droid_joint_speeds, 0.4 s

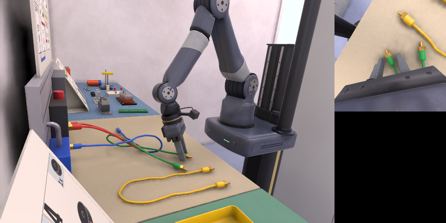R joints -10 45 100 20 51 -147, 393 118 865, -29 21 -93, 61 80 0, 36. Torso joints 532. Base. Camera 755 705 1209, -42 -86 -27, -90 42 7

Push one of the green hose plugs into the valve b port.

[0.00, 0.01, 0.00, 0.00, -0.01, 0.00, 1.00, 0.000, 0.000, 0.000, 0.000]
